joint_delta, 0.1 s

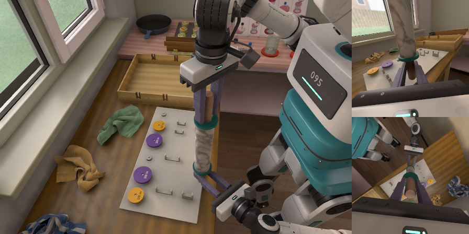R joints 122 -3 -92 57 -60 104 -57, 458 46 377, -1 0 -100, 87 50 0, 37. L joints -5 20 -11 109 86 -49 113, 457 46 86, 48 -86 -18, -87 -48 0, 27. Torso joints 389. Base. Camera 582 450 808, -8 -68 -73, -99 14 -3

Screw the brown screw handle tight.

R481498536498467520240500 L498500501502505501496487 B500500500
